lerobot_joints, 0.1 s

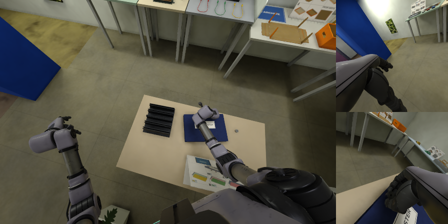R joints 0 9 75 -29 -78 101, 377 -447 828, 1 0 -100, -8 -100 0, 17, tips 15 29 124, 22 61 125, 5 61 125, -12 43 55, -28 40 51. L joints 14 23 95 10 -68 27, 576 432 1047, 14 -6 -99, -92 -39 -11, 96, tips 15 12 123, 26 -105 124, 5 -106 125, -16 -106 122, -40 -102 103. Torso joints 615. Base. Camera 212 -21 1702, 34 -14 -93, -37 -93 0
{"right_j1.pos": -0.1, "right_j2.pos": 8.7, "right_j3.pos": 74.7, "right_j4.pos": -28.7, "right_j5.pos": -78.4, "right_j6.pos": 101.4, "right_grip.pos": 18, "right_thumb_x.pos": 15.3, "right_thumb_y.pos": 28.9, "right_thumb_z.pos": 123.8, "right_index_x.pos": 21.7, "right_index_y.pos": 61.3, "right_index_z.pos": 125.3, "right_middle_x.pos": 5.0, "right_middle_y.pos": 60.6, "right_middle_z.pos": 125.2, "right_ring_x.pos": -11.8, "right_ring_y.pos": 42.8, "right_ring_z.pos": 55.4, "right_little_x.pos": -27.7, "right_little_y.pos": 40.2, "right_little_z.pos": 51.2, "left_j1.pos": 14.5, "left_j2.pos": 22.6, "left_j3.pos": 95.5, "left_j4.pos": 9.9, "left_j5.pos": -68.0, "left_j6.pos": 27.3, "left_grip.pos": 100, "left_thumb_x.pos": 15.0, "left_thumb_y.pos": 12.0, "left_thumb_z.pos": 123.1, "left_index_x.pos": 25.9, "left_index_y.pos": -105.5, "left_index_z.pos": 124.4, "left_middle_x.pos": 5.0, "left_middle_y.pos": -106.2, "left_middle_z.pos": 125.3, "left_ring_x.pos": -16.1, "left_ring_y.pos": -106.3, "left_ring_z.pos": 121.7, "left_little_x.pos": -39.7, "left_little_y.pos": -102.0, "left_little_z.pos": 103.2, "t1.pos": 614.5, "forward.pos": 0.0, "left.pos": 0.0, "turn_left.pos": 0.0}

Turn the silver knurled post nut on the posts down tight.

{"right_j1.pos": 8.9, "right_j2.pos": 8.3, "right_j3.pos": 64.9, "right_j4.pos": -23.2, "right_j5.pos": -92.6, "right_j6.pos": 122.2, "right_grip.pos": 2, "right_thumb_x.pos": 16.6, "right_thumb_y.pos": 43.5, "right_thumb_z.pos": 119.5, "right_index_x.pos": 20.7, "right_index_y.pos": 51.9, "right_index_z.pos": 122.2, "right_middle_x.pos": 5.0, "right_middle_y.pos": 52.1, "right_middle_z.pos": 121.9, "right_ring_x.pos": -11.7, "right_ring_y.pos": 42.9, "right_ring_z.pos": 55.3, "right_little_x.pos": -27.6, "right_little_y.pos": 40.3, "right_little_z.pos": 51.2, "left_j1.pos": 14.5, "left_j2.pos": 22.7, "left_j3.pos": 95.5, "left_j4.pos": 10.1, "left_j5.pos": -68.0, "left_j6.pos": 27.3, "left_grip.pos": 100, "left_thumb_x.pos": 15.0, "left_thumb_y.pos": 11.9, "left_thumb_z.pos": 123.1, "left_index_x.pos": 25.9, "left_index_y.pos": -105.4, "left_index_z.pos": 124.4, "left_middle_x.pos": 5.0, "left_middle_y.pos": -106.2, "left_middle_z.pos": 125.3, "left_ring_x.pos": -16.1, "left_ring_y.pos": -106.3, "left_ring_z.pos": 121.7, "left_little_x.pos": -39.7, "left_little_y.pos": -102.0, "left_little_z.pos": 103.2, "t1.pos": 614.5, "forward.pos": 0.0, "left.pos": 0.0, "turn_left.pos": 0.0}
